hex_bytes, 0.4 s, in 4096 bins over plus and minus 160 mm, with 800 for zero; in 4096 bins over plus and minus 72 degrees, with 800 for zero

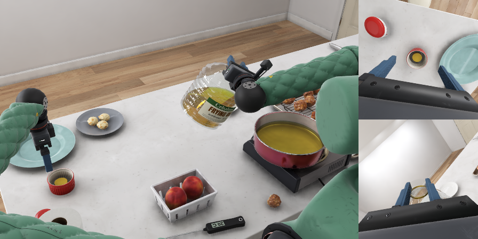R 190 600 1173, -7 -1 100, 86 51 6, 37. L -426 856 1001, 0 100 1, -46 -1 89, 110. Camera 1923, 1 58 82, 100 -1 0

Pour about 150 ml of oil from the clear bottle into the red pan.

8E6B648077F57FB9F0FFF7F08057FE800800801000
